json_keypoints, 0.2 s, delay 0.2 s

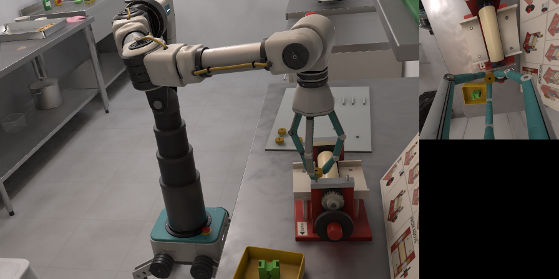R 555 -602 183, 0 0 -100, 77 -64 0, 21, tips 0 -16 199, 16 9 199, -15 9 199. Base. Camera 590 -1459 727, -26 85 -46, 97 22 -13
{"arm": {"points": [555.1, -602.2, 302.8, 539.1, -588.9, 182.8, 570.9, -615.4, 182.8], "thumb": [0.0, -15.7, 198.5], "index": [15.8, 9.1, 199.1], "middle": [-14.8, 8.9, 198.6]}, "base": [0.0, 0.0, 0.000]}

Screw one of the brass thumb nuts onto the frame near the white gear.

{"arm": {"points": [554.8, -602.3, 300.0, 544.6, -593.9, 180.0, 564.7, -610.6, 179.9], "thumb": [0.0, -6.6, 195.6], "index": [-0.3, -0.8, 193.1], "middle": [-1.7, 2.3, 193.6]}}
